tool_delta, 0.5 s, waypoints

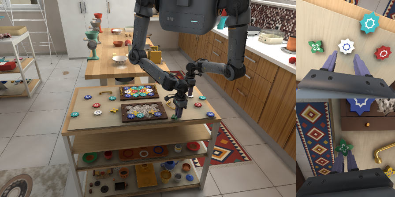R 209 754 1053, 0 100 0, -33 0 94, 15. L 315 731 1319, 0 100 0, 27 0 -96, 52. Base. Camera 785, 1 51 86, 100 -2 0

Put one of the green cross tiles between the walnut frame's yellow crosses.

R540524463500500469495 L500500500 B500500500
